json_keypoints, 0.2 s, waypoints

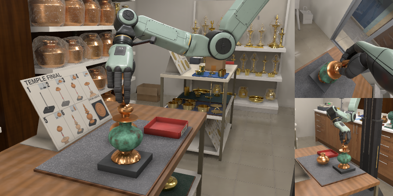R 541 364 250, 2 1 -100, -22 97 0, 19, tips 18 36 148, 30 76 150, 7 74 149, -13 52 68. Camera 204 1152 476, 30 -92 -26, -95 -32 1
{"arm": {"points": [539.0, 363.6, 370.0, 545.5, 345.1, 250.0, 536.6, 383.4, 250.0], "thumb": [18.2, 36.4, 148.2], "index": [30.3, 75.9, 149.9], "middle": [7.5, 73.8, 149.1], "ring": [-13.4, 52.1, 67.5]}}

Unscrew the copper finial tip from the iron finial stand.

{"arm": {"points": [536.5, 364.7, 368.8, 543.2, 355.0, 248.8, 529.5, 375.0, 248.9], "thumb": [22.7, 55.3, 142.4], "index": [29.1, 66.5, 147.1], "middle": [7.4, 65.1, 145.6], "ring": [-13.4, 52.2, 67.5]}}
